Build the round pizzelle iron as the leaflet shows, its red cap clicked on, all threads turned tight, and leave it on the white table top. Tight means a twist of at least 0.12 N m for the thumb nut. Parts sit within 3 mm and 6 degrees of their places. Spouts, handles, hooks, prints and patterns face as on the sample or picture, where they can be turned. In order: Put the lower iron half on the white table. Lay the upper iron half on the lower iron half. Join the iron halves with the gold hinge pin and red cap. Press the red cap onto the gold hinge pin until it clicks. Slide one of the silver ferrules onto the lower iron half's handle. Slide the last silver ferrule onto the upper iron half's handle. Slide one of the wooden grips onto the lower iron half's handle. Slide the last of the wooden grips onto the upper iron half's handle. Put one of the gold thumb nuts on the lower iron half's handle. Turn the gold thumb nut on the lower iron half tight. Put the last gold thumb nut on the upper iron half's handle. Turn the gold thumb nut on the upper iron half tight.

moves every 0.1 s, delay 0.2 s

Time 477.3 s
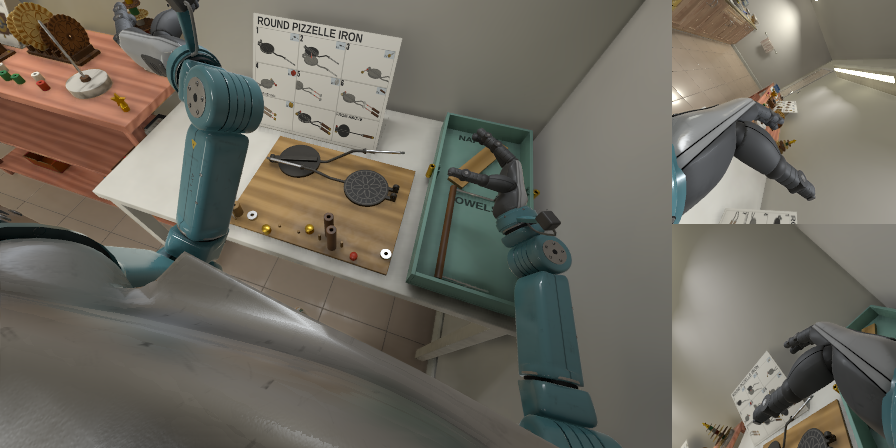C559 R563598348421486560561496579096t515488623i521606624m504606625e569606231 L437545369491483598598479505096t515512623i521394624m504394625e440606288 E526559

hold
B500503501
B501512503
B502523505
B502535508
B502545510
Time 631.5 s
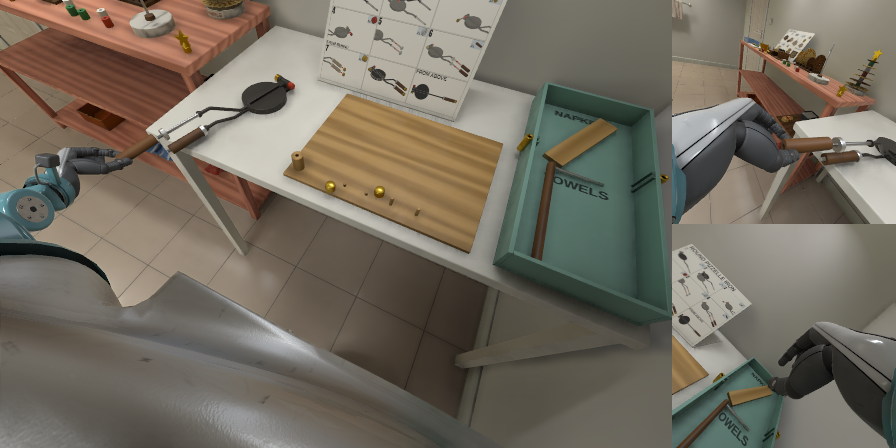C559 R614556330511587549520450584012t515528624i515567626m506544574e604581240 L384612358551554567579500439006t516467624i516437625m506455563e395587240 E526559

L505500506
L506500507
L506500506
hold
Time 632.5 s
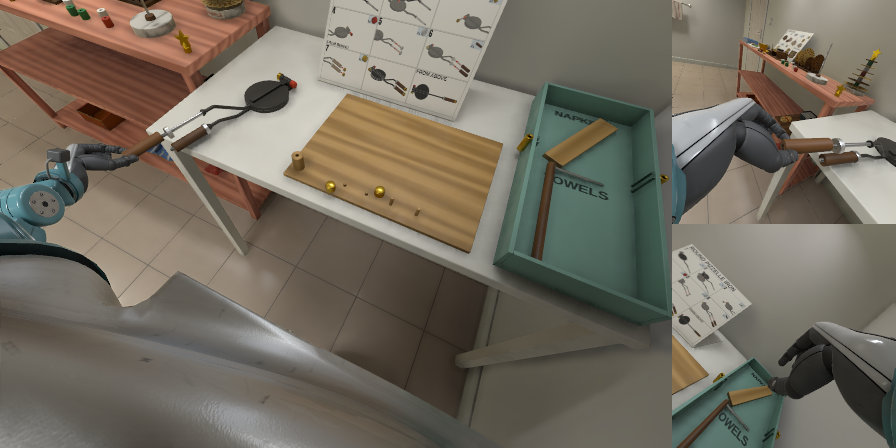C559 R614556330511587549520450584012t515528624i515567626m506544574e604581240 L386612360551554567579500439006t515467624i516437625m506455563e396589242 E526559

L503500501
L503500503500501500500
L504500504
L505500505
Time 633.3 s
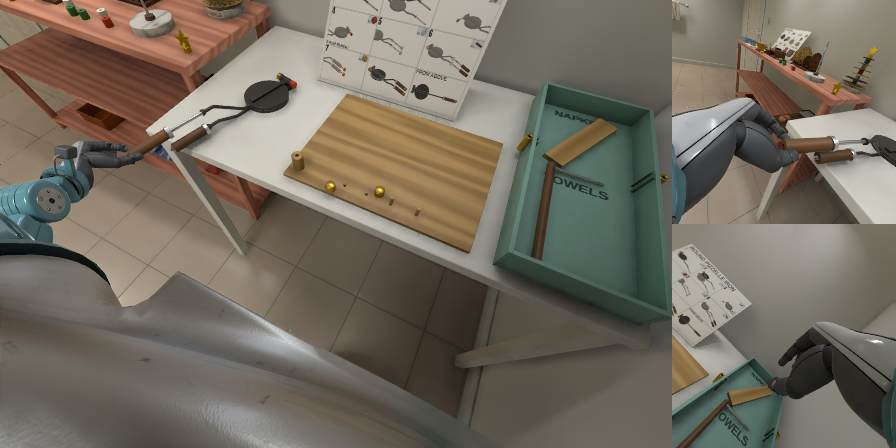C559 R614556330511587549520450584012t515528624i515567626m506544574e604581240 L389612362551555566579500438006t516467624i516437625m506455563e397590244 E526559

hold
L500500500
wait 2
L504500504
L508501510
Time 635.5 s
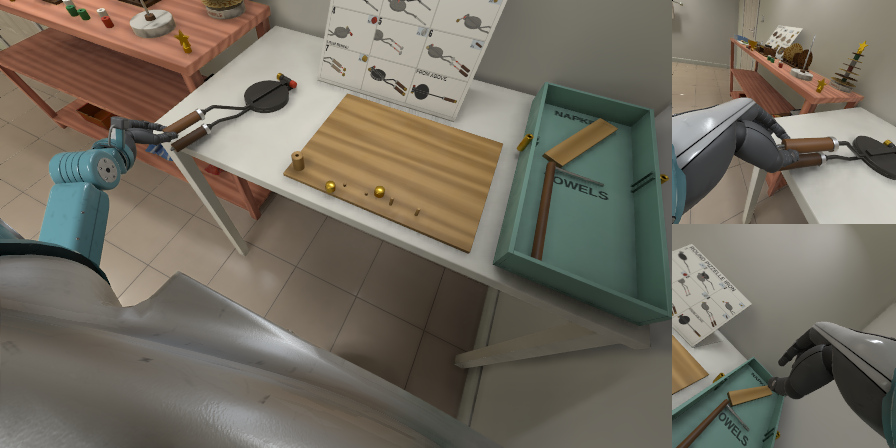C559 R614556330511587549520450584012t515528624i515567626m506544574e604581240 L402612378551555566579500438006t516467624i516437625m506455563e406599260 E526559

Lt500501500i501499500
Lt500502500i500499499
Lt500502500i500498500
L500500500t499509500i499493500m500501504
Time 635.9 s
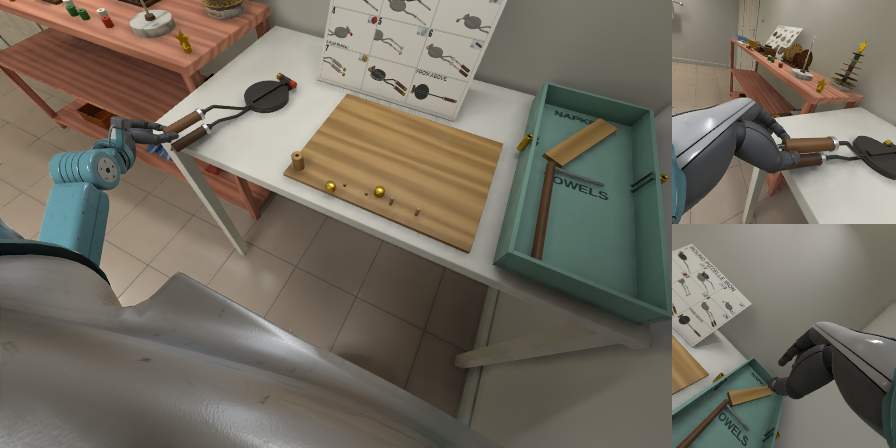C559 R614556330511587549520450584012t515528624i515567626m506544574e604581240 L402612378551555566579501438010t516470624i516434625m506455563e406599260 E526559

Lt499508500m500502507
Lt499505500i499497500m500502507
Lm500500506
L498499498i500501500m500500502
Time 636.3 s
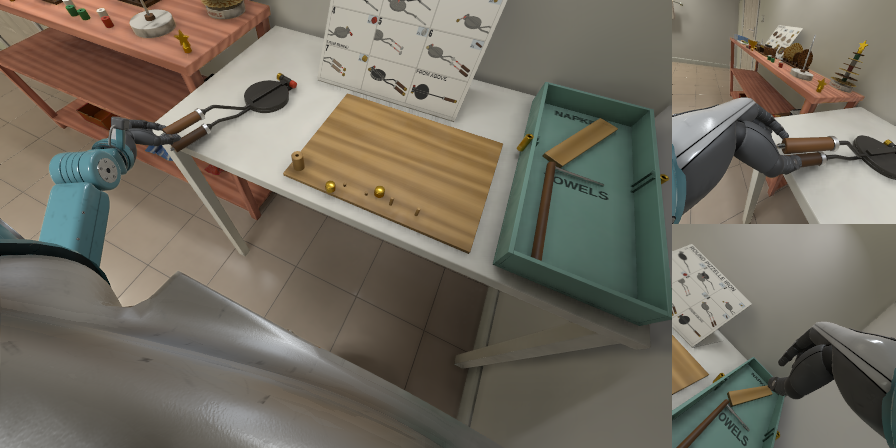C559 R614556330511587549520450584012t515528624i515567626m506544574e604581240 L402612378551555566579500438019t515477624i515428625m506457568e406599260 E526559

L495499494m500500502
L491498490m500500502
L489497487
L490497489
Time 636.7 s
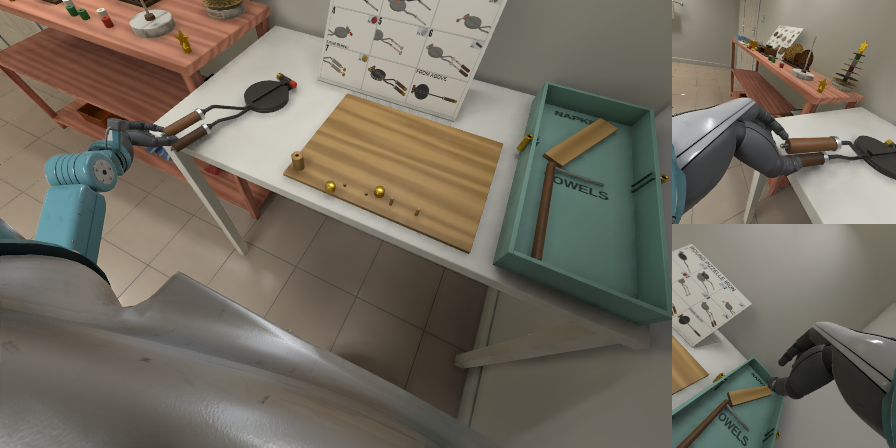C559 R614556330511587549520450584012t515528624i515567626m506544574e604581240 L401612376551555566579500438020t515478624i515428625m506458572e405599259 E526559

Lm500499501
hold
L500500500
hold
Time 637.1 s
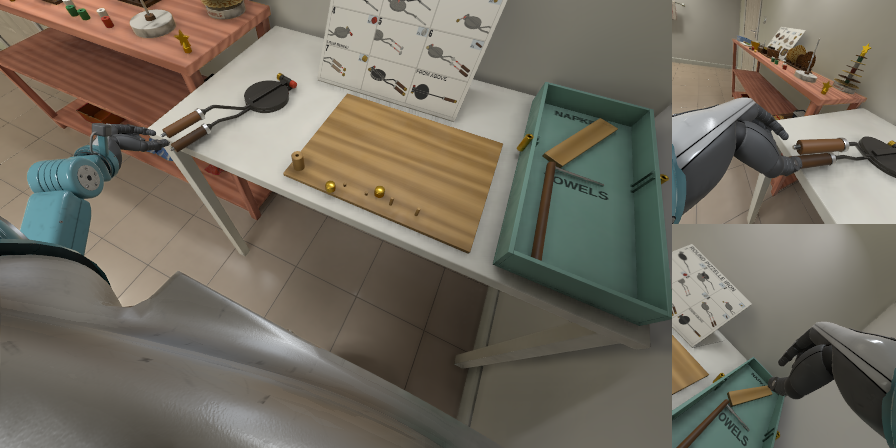C559 R614556330511587549520450584012t515528624i515567626m506544574e604581240 L398611373551555566579501438020t515478624i515429625m506457574e403597255 E526559

L500499499t500503500i500497500
L499494496501503502500t500509500i500492500e489491494
L498487492502507505500t500511500i500489500
L502475493505514510500t500509500
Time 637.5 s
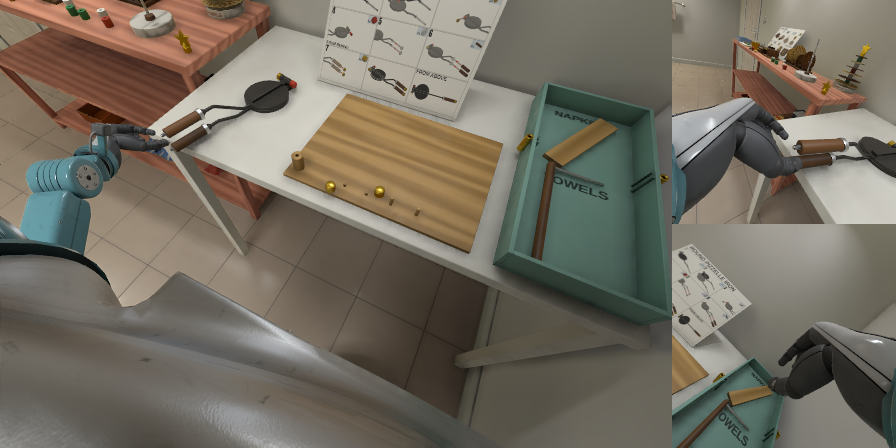C559 R614556330511587549520450584012t515528624i515567626m506544574e604581240 L398611373552555566578501438022t515479624i515427625m506457574e403597255 E526559

L509468495508520514500
L520471496509524516500
L528479495509524516500
L533486494509524516500
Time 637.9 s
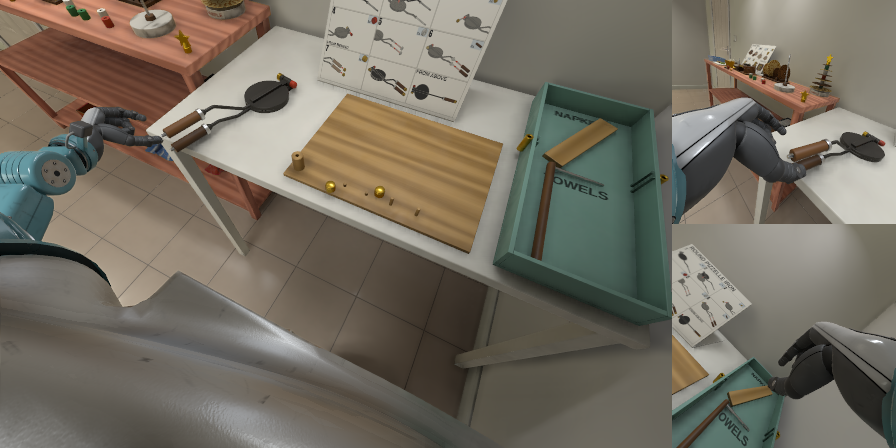C559 R614556330511587549520450584012t515528624i515567626m506544574e604581240 L400600370556559558561518423037t515489624i515417625m506457574e391586251 E526559

L536490493509524516500e477460511
L539494492508524516500e495492509
L541495492509524516500e505512507
L544496492509525516500
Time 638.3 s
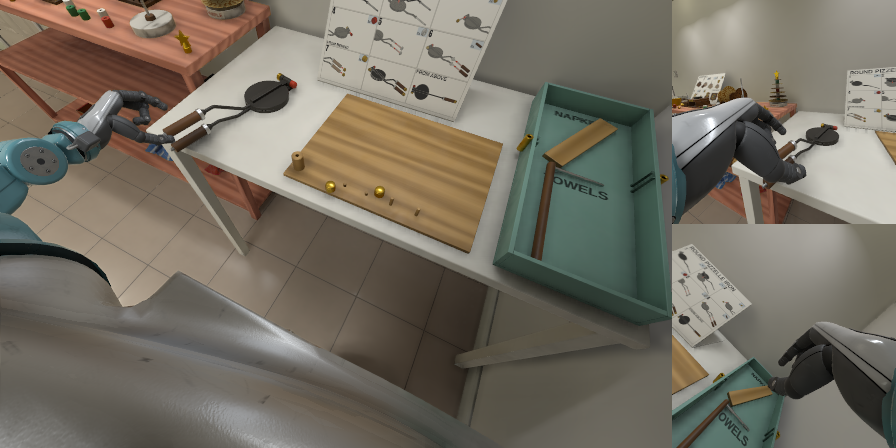C559 R614556330511587549520450584012t515528624i515567626m506544574e604581240 L417595366559568544519541411037t515489624i515417625m506457574e378567254 E526559

L544497491509525516500
L544498491509525516500
L544499491509524516500
L544500491509524516500
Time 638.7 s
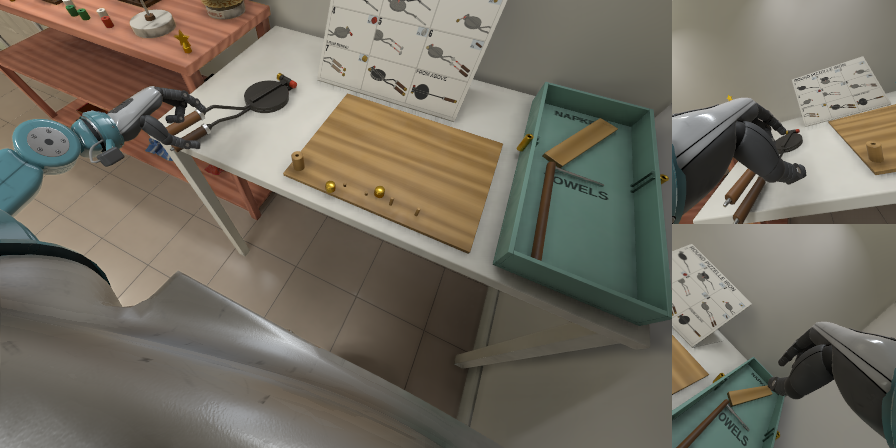C559 R614556330511587549520450584012t515528624i515567626m506544574e604581240 L435594362556576532476552418038t515489624i515417625m506457574e379571259 E526559

L544501491509524516500e496487531
L543502491508524516500
L543503491508524517500
L543505491509524516500
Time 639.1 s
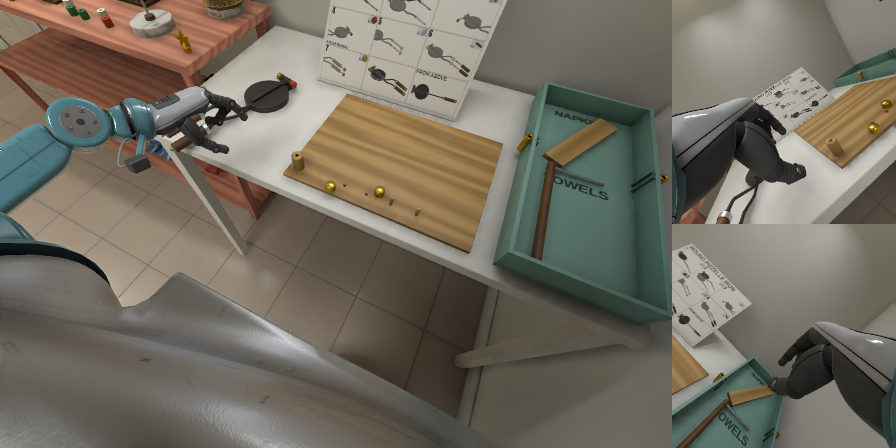C559 R614556330511587549520450584012t515528624i515567626m506544574e604581240 L451594358548584525442552437038t515489624i515417625m506457574e379568268 E526559

L542506491509524515500
L535507492507520513500
L526507494505516511500
L522506495505513509500e513505521
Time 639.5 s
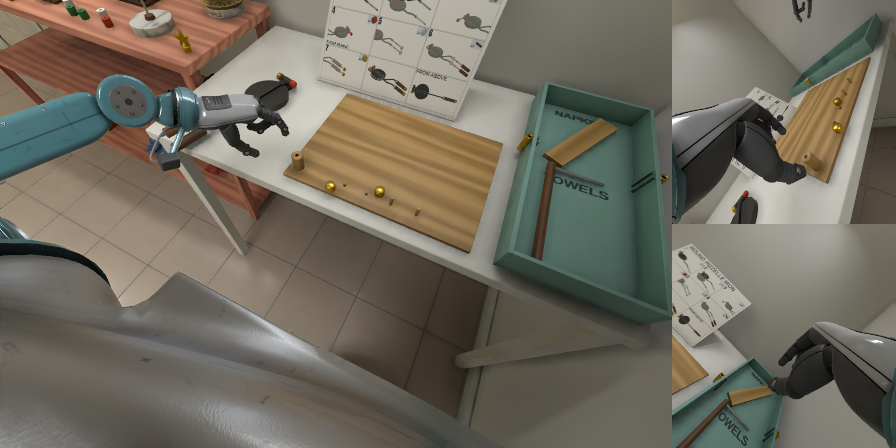C559 R614555330511587549520450584012t515528624i515567626m506544574e604581240 L469597354535591522414540468038t515489624i515417625m506457574e379558287 E526559

L525509494506515510500e521533516
L533514492507520513500
L539517492508523515500
L540518491509524516500
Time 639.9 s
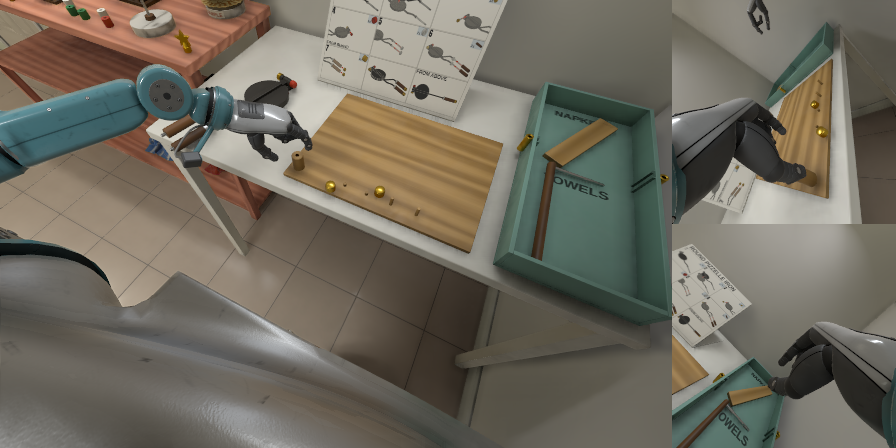C559 R614556330512587549520450584012t515528624i515567626m506544574e604581240 L479601352525594523404527492038t515490624i515417625m506457574e385558298 E526559

L535516492508522514500
L527512494506517511500
L517507496504510507500
L507503498502504503500
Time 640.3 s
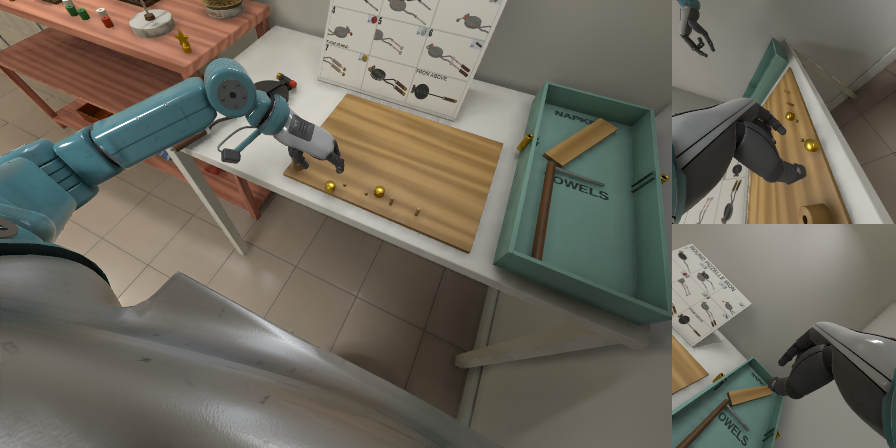C559 R614556330511587549520450584012t515528624i515567626m506544574e604581240 L495609348512595528404503528038t515490624i515417625m506457574e406574311 E526559

hold
hold
hold
hold
hold
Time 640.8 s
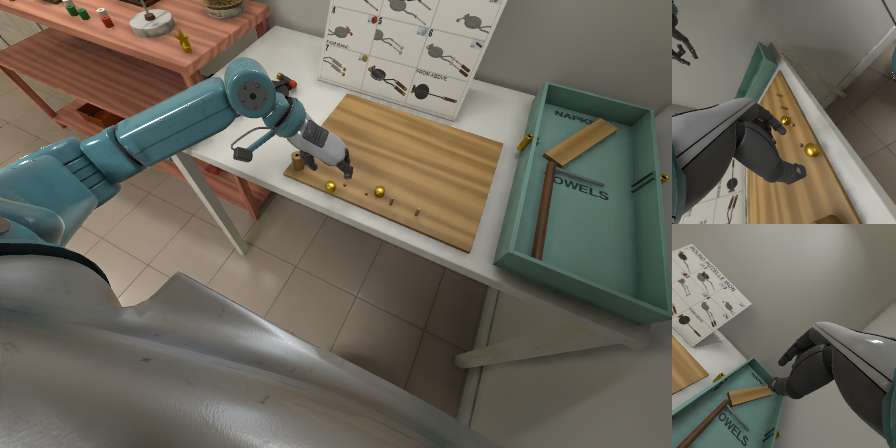C559 R614556330511587549520450584012t515528624i515567626m506544574e604581240 L497610348510595530405500532038t515490624i515417625m506457574e408574312 E526559

hold
L500508499506500498500t500494500i500505500
L499515498512500496500
L499518497514500495500t500494500i500505500
L499517497514500495500t500496500i500505500
L500516497512500496500t500499500i500503500
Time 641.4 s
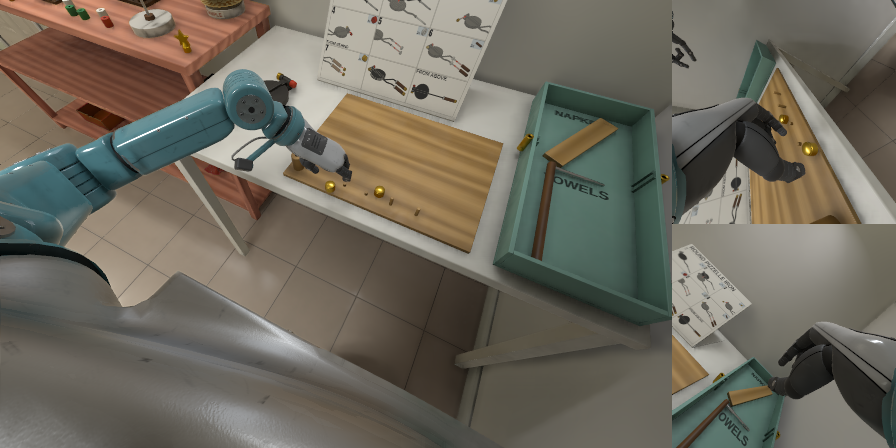C559 R614556330511587549520450584012t515528624i515567626m506544574e604581240 L497613348513591540405500532031t515485624i515421625m506457574e404576307 E526559

L500516498510500497500t501488498i501513498m500500498
L500514499t500499500i500502500m500500501
L500512500502500499500t500501500i499498500m500500501
hold
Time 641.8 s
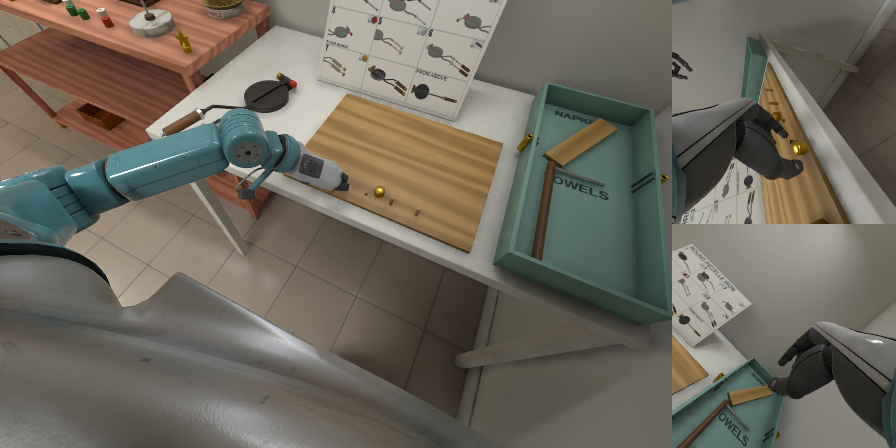C559 R614556330511587549520450584012t515528624i515567626m506544574e604581240 L497619348518583553405500532023t515480624i516427625m506457574e402578303 E526559

L500502500
Li500499500
hold
hold
Lt500495500i500505500
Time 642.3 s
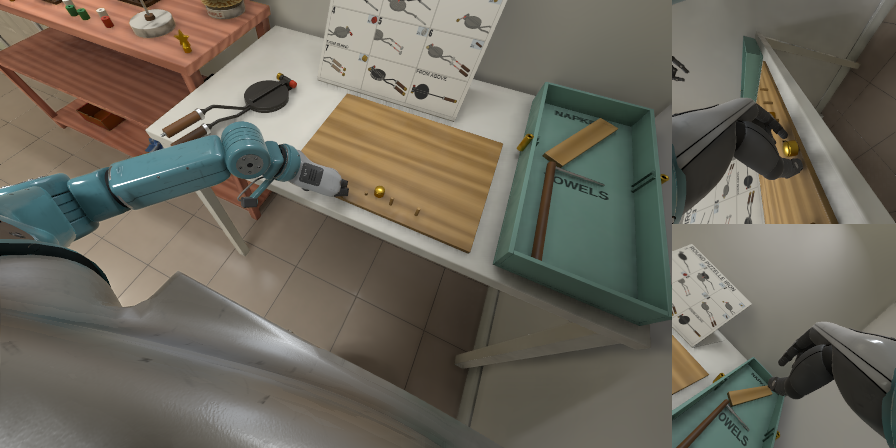C559 R614556330511587549520450584012t515528624i515567626m506544574e604581240 L497622348518582555405500532024t515481624i515426625m506457574e401579302 E526559

Lt500490500i500511500
Lt500489500i500512500
Lt501490500i501512500
Lt501491500i501506500
Lt501500500i501504499
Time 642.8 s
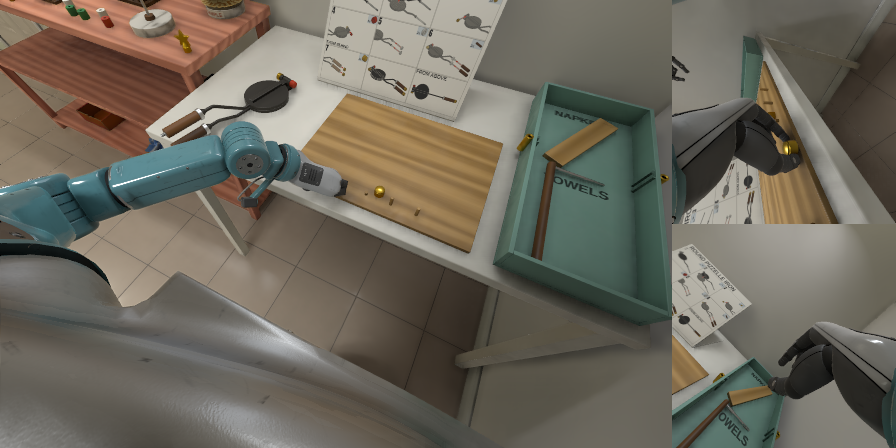C559 R614556330511587549520450584012t515528624i515567626m506544574e604581240 L497622348518582555405500532011t514472624i515435626m506457574e401579302 E526559

Lt501494498i502510497m500500498
Lt502488495i503516494m500500497
Lt502484495i503517494m500500497
Lt502483495m500500497
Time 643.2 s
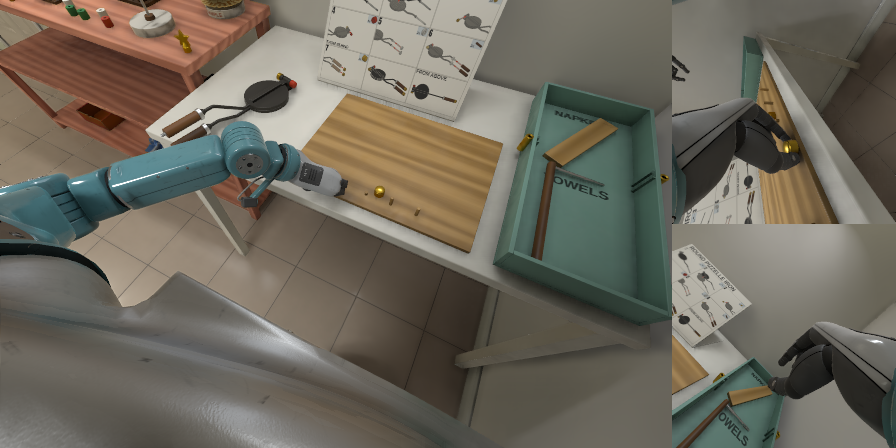C559 R614556330511587549520450584012t515528624i515567626m506544574e604581240 L497622348518582555405500532008t515470624i516437626m506456573e401579302 E526559

Li502516495m500500497
Lm500500497
Lm500500497
L500500500
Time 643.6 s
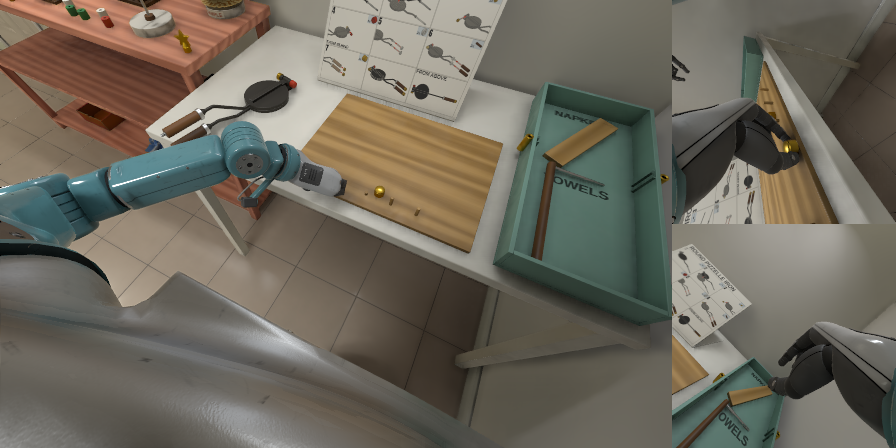C559 R614556330511587549520450584012t515528624i515567626m506544574e604581240 L497622348518582554405500532007t515470624i516439625m506456569e401579302 E526559

L500493500m500500497
L500484501t502486496i502513496m500500497
L500479501t501491498i501508498m500500497
L500480500t501493498i501507498m500499497
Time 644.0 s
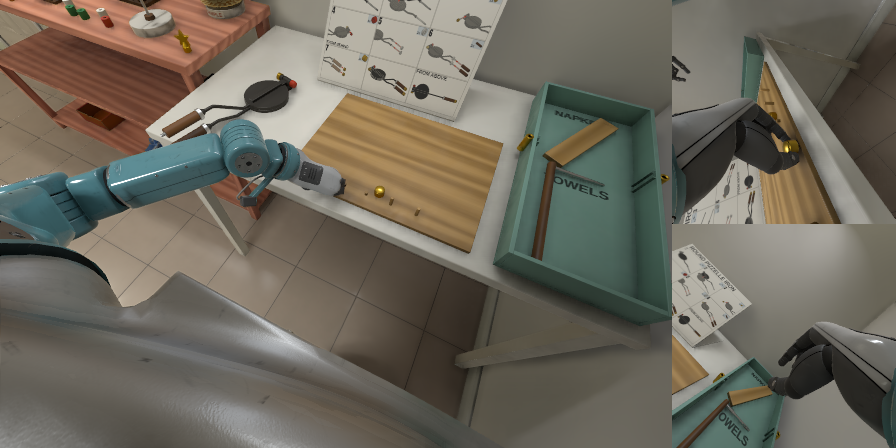C559 R614556330511587549520450584012t515528624i515567626m506544574e604581240 L497619347518582554405500532008t515470624i516439625m506456566e401578302 E526559

L500488499
L500495500
hold
hold
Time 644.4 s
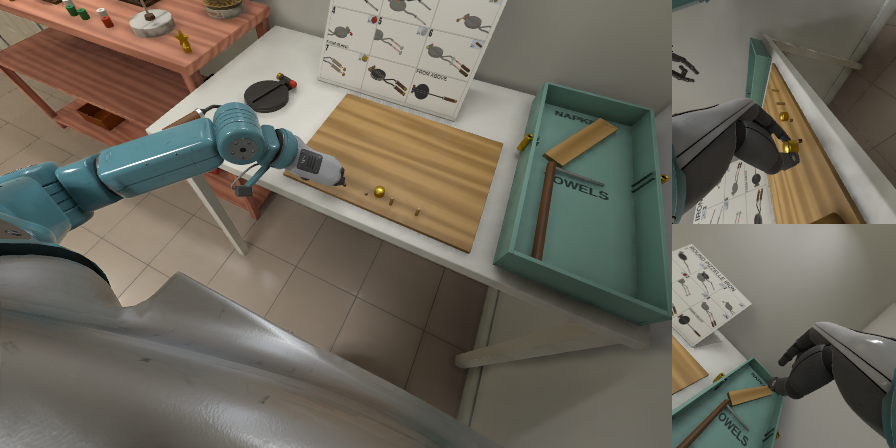C559 R614556330511587549520450584012t515528624i515567626m506544574e604581240 L497614347518582554405500532009t515471624i516438626m506455563e401576304 E526559

hold
B503500500
B513500500
B526500500
B539500499
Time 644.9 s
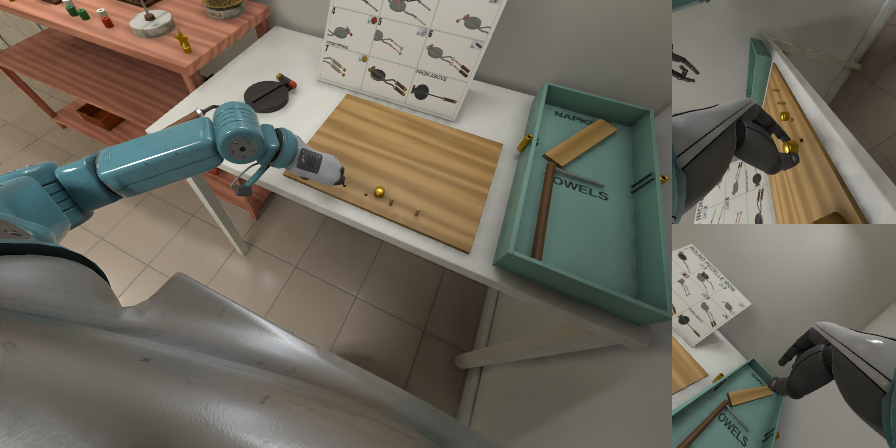C559 R614555330511587549520450584012t515528624i515567626m506544574e604581240 L497613348518582555405500532009t515471624i516438625m506455563e400576304 E526559

B549500499
B556500499
B559500499
B559500499
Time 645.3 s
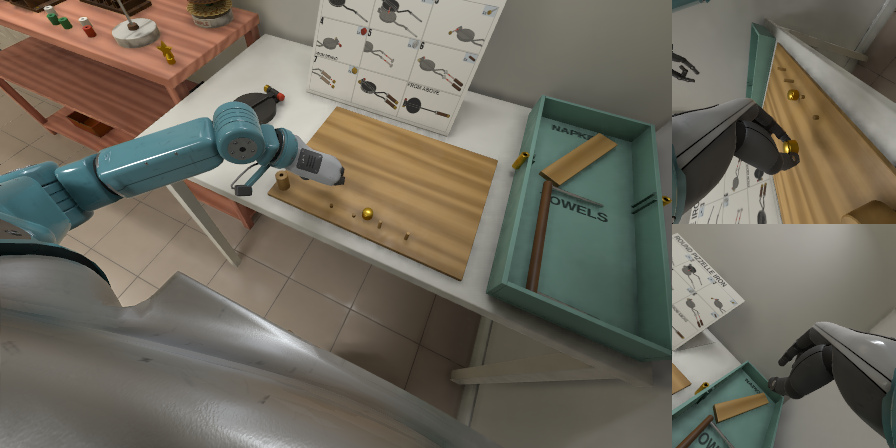C559 R614555330511587549520450584012t515528624i515567626m506544574e602581237 L497614348518582555405500532009t515471624i516438625m506455563e399576301 E526559

B556500499
B551500500
B542500500
B530500499
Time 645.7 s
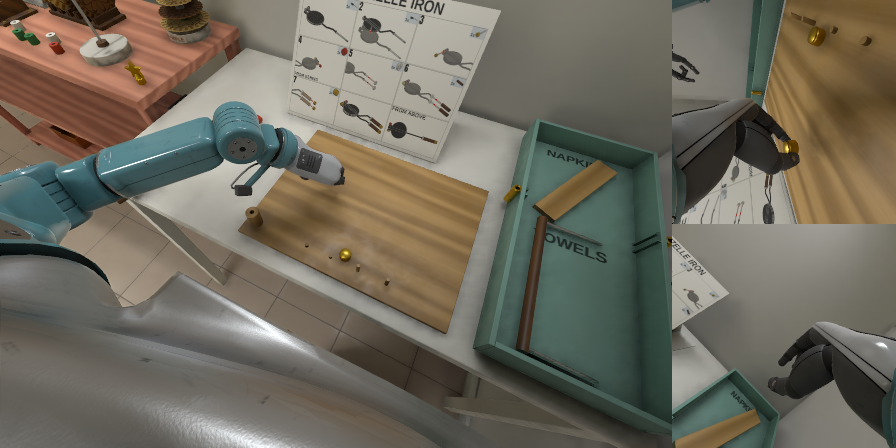C560 R614556330511587549520450584012t515528624i515567626m506544574e602581237 L497614347518582554405500532009t515471624i516438625m506455563e399576301 E526559

B516500499
hold
hold
hold
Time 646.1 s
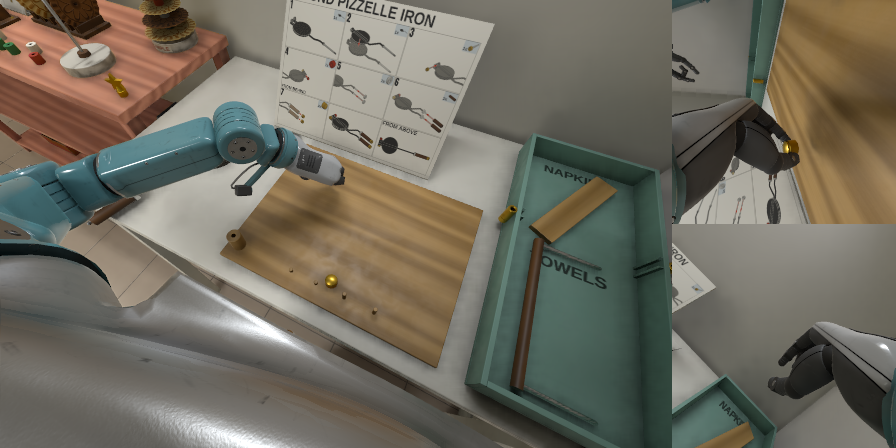C560 R614556330511587548520450584012t515528624i515567626m506544574e603581239 L497614347518582554405500532009t515471624i516438625m506455563e400576303 E526559

hold
hold
hold
hold
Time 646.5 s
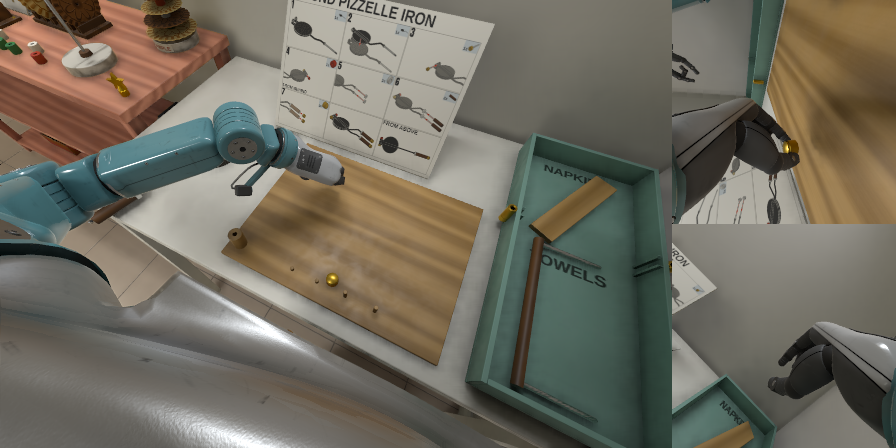C560 R614556330511587549520450584012t515528624i515567626m506544574e604581240 L497614348518582554405500532009t515471624i516438625m506455563e400576304 E526559

Lt502492498i501507498 E513495
E539485
E573472
E603460
E624451
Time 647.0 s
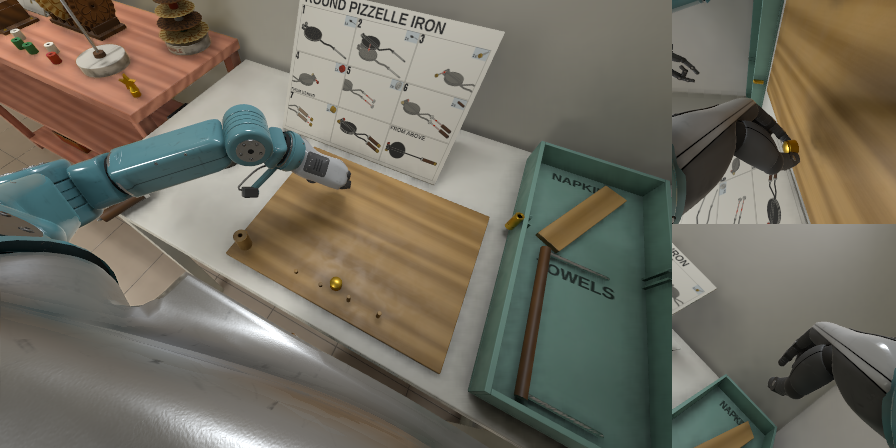C558 R620556323514587548524450583012t515528624i515567626m506544574e604581233 L503614347521582553407500537009t515471624i516438625m506455563e405576309 E530558

E631449
E624452
E602460
E568473
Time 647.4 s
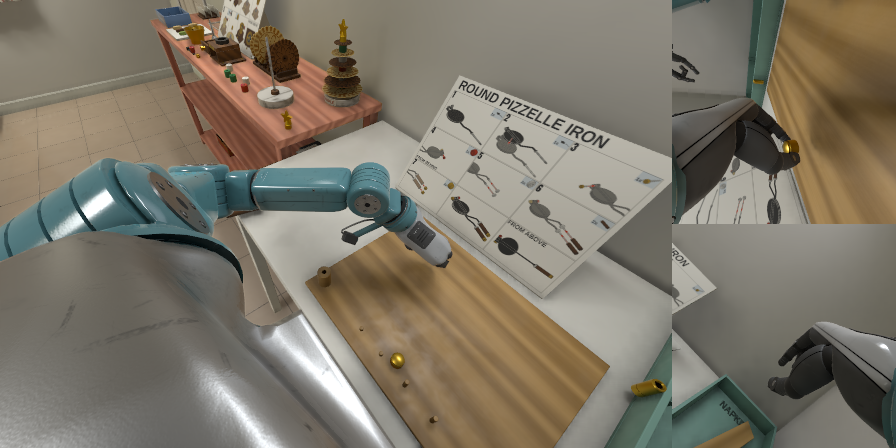C547 R647559253535587535561450561012t515528624i515567626m506544574e591585182 L557617329544582537436500577009t516471624i516438625m506455563e452580343 E558547

hold
hold
hold
hold
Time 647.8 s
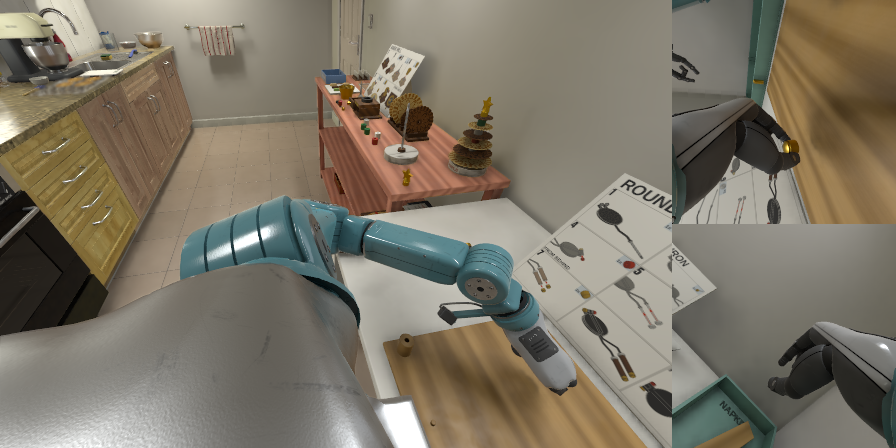C539 R646562198545587521579450536012t515528624i515567626m506544574e568588151 L588620302554582519467500594009t516471624i516438625m506455563e494583351 E579539

hold
hold
L498499501499499500500
L491495507496494501500
L482490516492487502500
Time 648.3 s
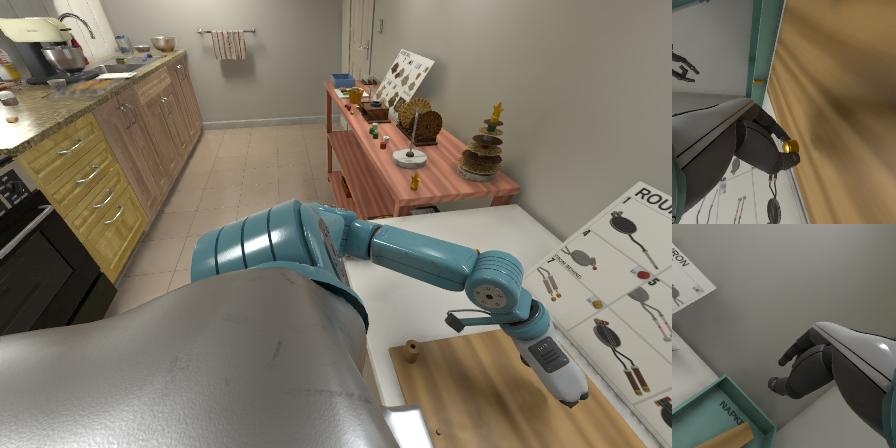C539 R645562195546587520579450535012t515528624i515567626m506544574e567588150 L589620300555582518469500595009t516471624i516438625m506455563e496583351 E580539

L472485524489481503500
L467483528487478504500
L473486522489481503500t501491498
L481490515492487502500t501489497i501509497e481461511
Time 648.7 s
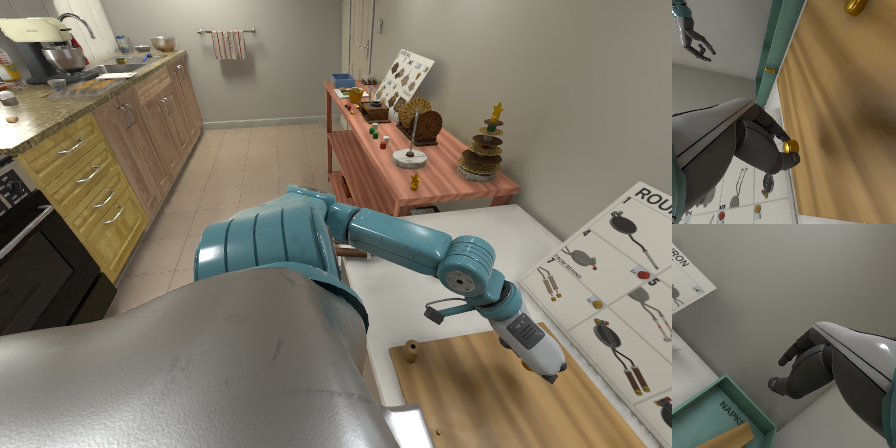C539 R645562195546587520579450535012t515528624i515567626m506544574e567588150 L580616308548586518449510585009t516471624i516438625m506455563e487576355 E580539

L486493512493490502500t501487497i502511497e486467508
L487493511493491502500t501486496i502513496e484479503
L486493511494490502500t501484495i502515495e477499496
L480491516491486502500t501483494i502516494e460518485
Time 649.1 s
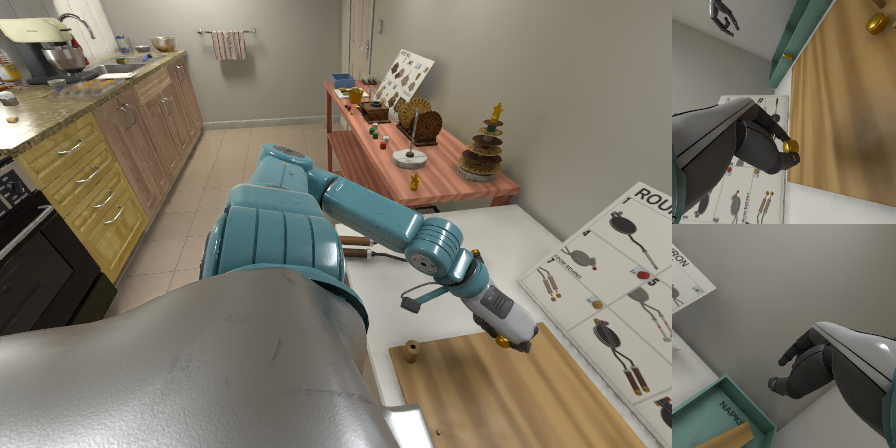C539 R645562195546587520579450535012t515528624i515567626m506544574e566588150 L571611314542589516433519572008t515470624i516438626m506455563e476560361 E580539

L471489525487481503500t502483495e444530472
L464489532484478504500e438527464
L461491534483476504500e442517461
L461492534483476503500e450511459
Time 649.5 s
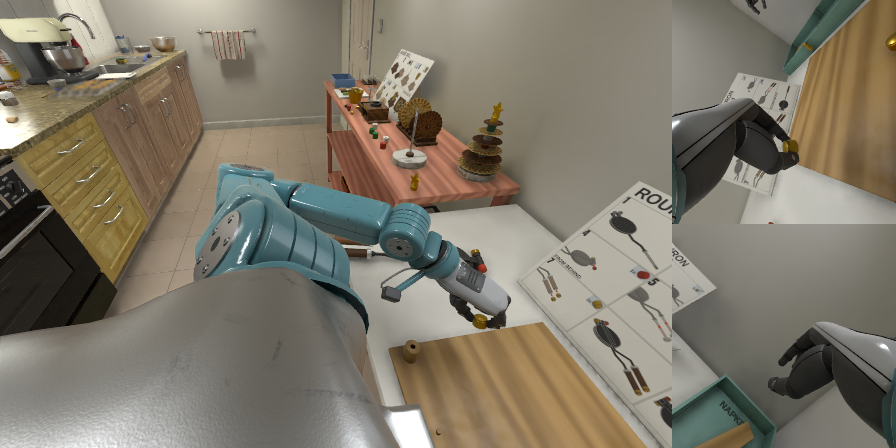C539 R645562195546587520579450535012t515528624i515567626m506544574e567588150 L561607322535593509418526552008t515470624i515439625m506455563e460565355 E580539

L461494534482476503500e457517454
L461496534481477502500e469524451
L462498534480477502500e475522454
L462499533480477502500e481511463
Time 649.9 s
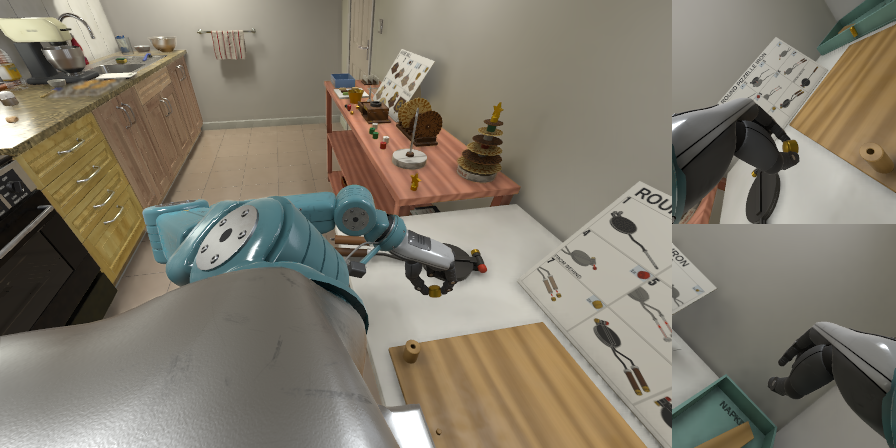C539 R645562195546587520579450535012t515528624i515567626m506544574e567588150 L544604336530595496406530513008t515470624i515439625m506455563e438571337 E580539

L462500533480477502500e487511468
L461501533480478502500e491511472
L461501533480478501500
L461501533481478502500
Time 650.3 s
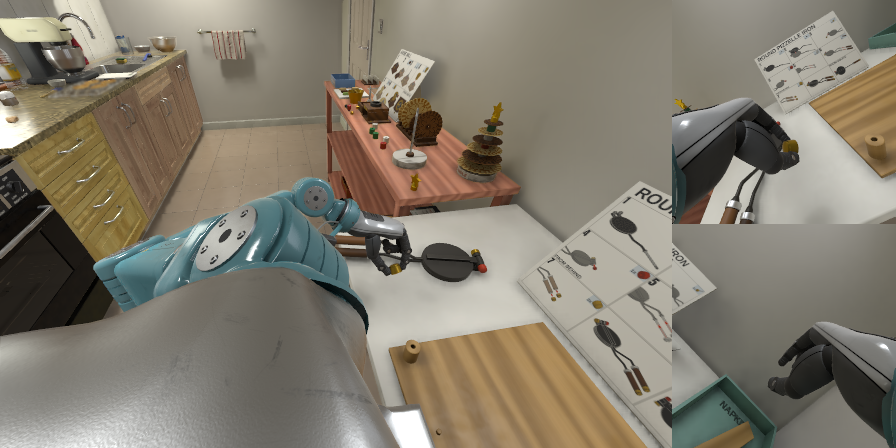C539 R645562195546587520579450535012t515528624i515567626m506544574e567588150 L528604349532592478408526472008t515470624i515439625m506455563e430578320 E580539

L461501533481478502500t502485496i502513496e496501489
L461502532480477502500t502487497i502511497e499504491
L461503531480477501500t502489497i502509497e498500495
L462504530480478501500t502487496i502512496
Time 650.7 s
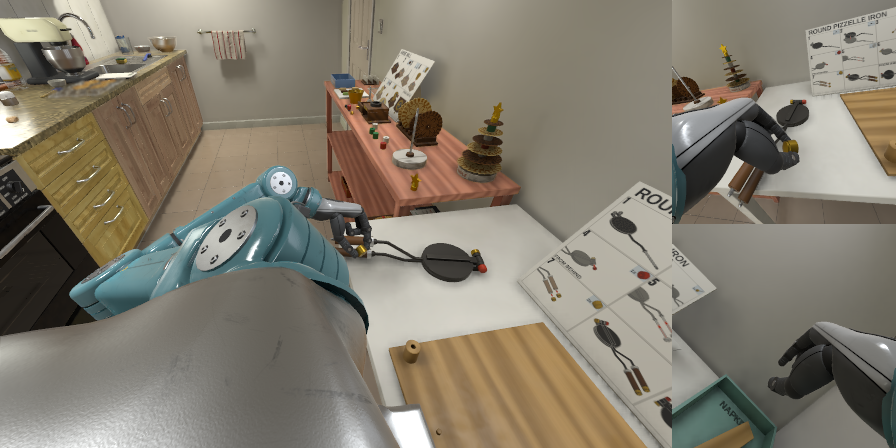C539 R645562195546587520579450535012t515528624i515567626m506544574e567588150 L511604363541584464422511438008t515470624i515439625m506455563e427579313 E580539

L463505529481478501500t502486496i502514496
L465507528481477501500t502484495i502516495e502502502
L467510526481477501500t502486496i502514496e504505502
L472516521481477500500t502484495i502515495e502502501
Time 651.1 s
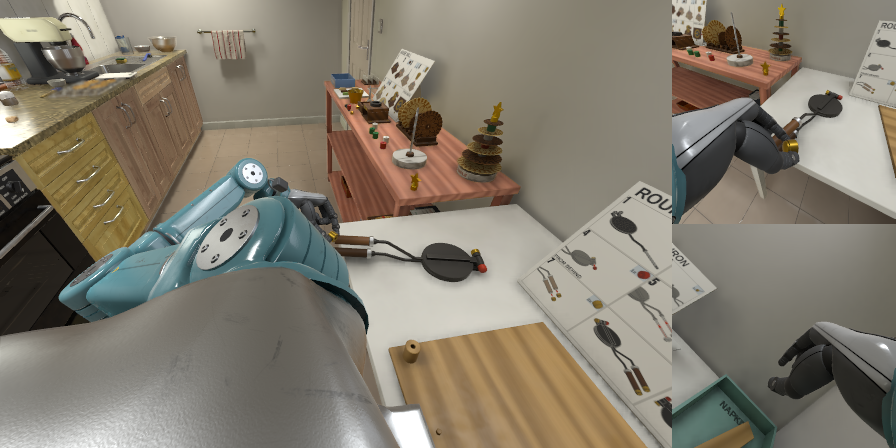C539 R645562195546587520579450535012t515528624i515567626m506544574e567588150 L495605375553572456447489416008t515470624i516438626m506455563e426577312 E580539

L476521517481477499500i502516494e500500499
L481528513482477498500e501504496
L488534510483477497500t502483495
L499537505487482497500
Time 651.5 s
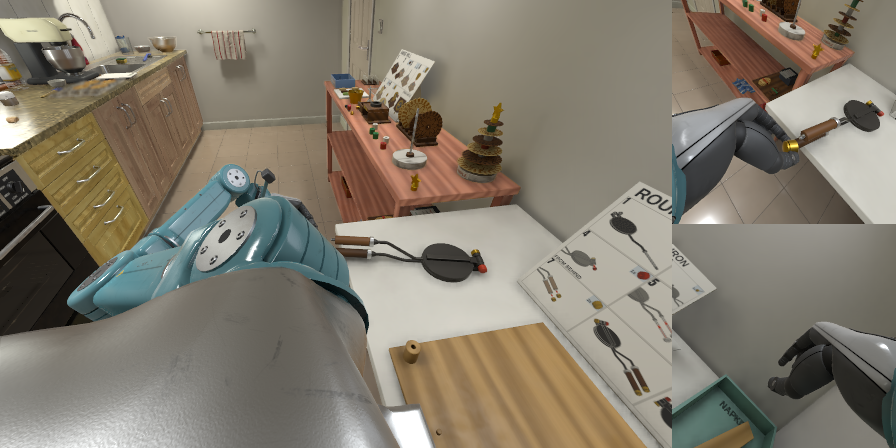C539 R645562195546587520579450535012t515528624i515567626m506544574e567588150 L484612384569559458476464410008t515470624i515438625m506455563e427579312 E580539

L511534502493490499500
L516525500498496500500
L514513499
L508505499
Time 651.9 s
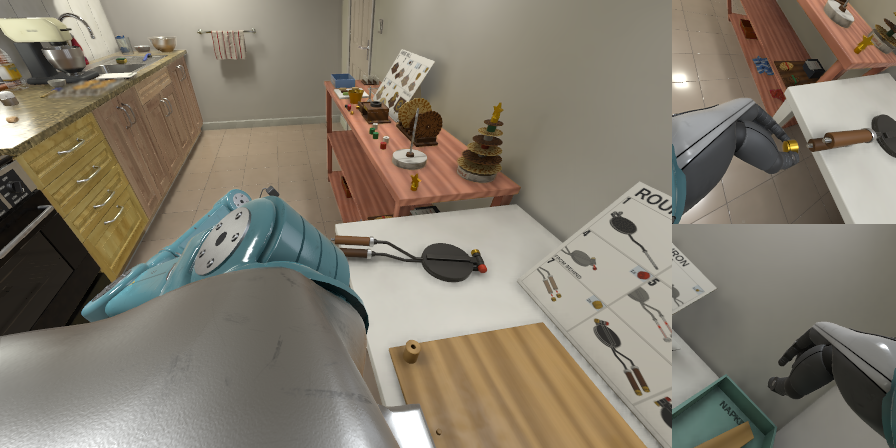C539 R645562195546587520579450535012t515528624i515567626m506544574e567588150 L486626386579550465494450414008t515470624i515438625m506455563e430584310 E580539

Lt502488497i502511497
L501500500t501493498i501506498
hold
Li501507498
hold
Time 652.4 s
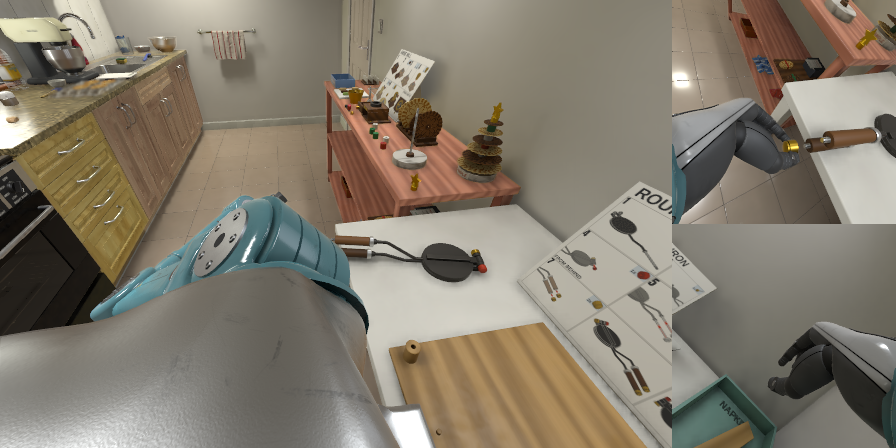C539 R645562195546587520579450535012t515528624i515567626m506544574e567588150 L489629386579550466495450414008t515470624i515438625m506455563e431586310 E580539

hold
L503500499
L507501499500500501500
L508501499
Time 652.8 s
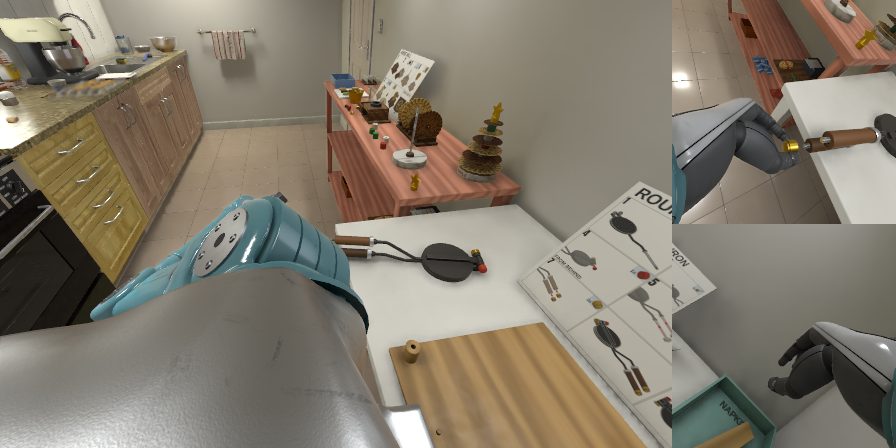C539 R645562195546587520579450535012t515528624i515567626m506544574e567588150 L489629386579550466495450414008t515470624i515437625m506455563e431586310 E580539

L508501499
L507500499500501500500
L506500500
L505500500
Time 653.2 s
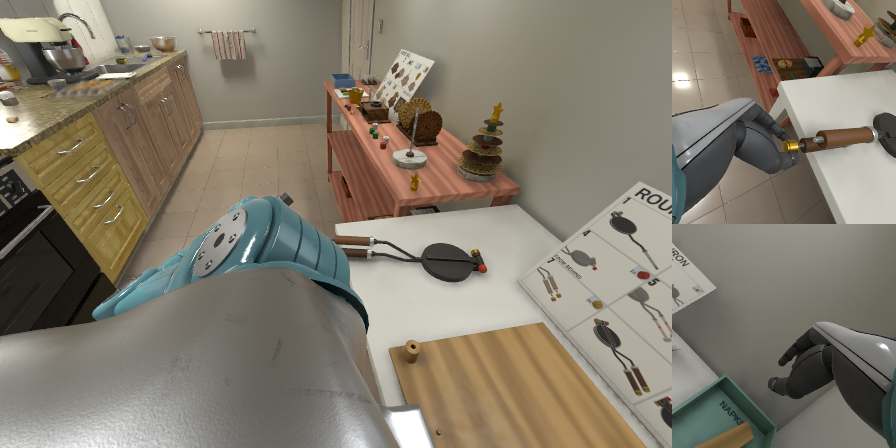C539 R645562195546587520579450535012t515528624i515567626m506544574e567588150 L492629385579551466495450414008t515470624i515437625m506455563e432587311 E580539

L505500500
L506500499
L505500499
L503500500
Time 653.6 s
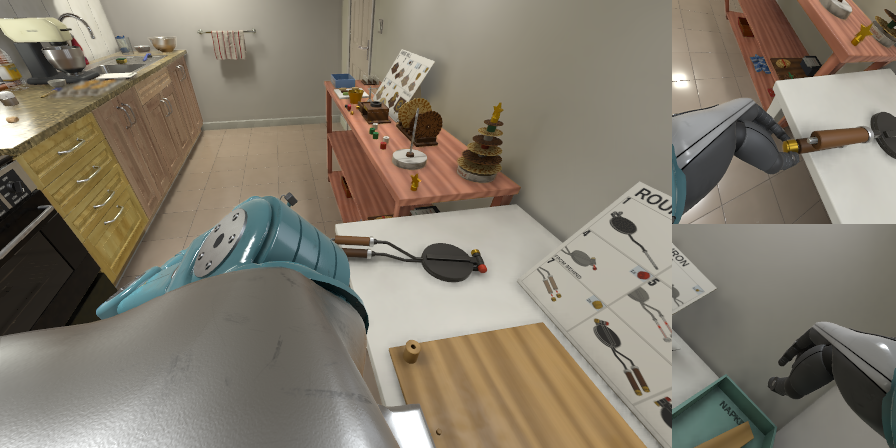C539 R645562195546587520579450535012t515528624i515567626m506544574e567588150 L494629385579551465494450414008t515470624i515438625m506455563e432587311 E580539

Lt502491498i501509498
Lt502489497i501511497
Lt502487496i502512496
Lt502485496i502514496
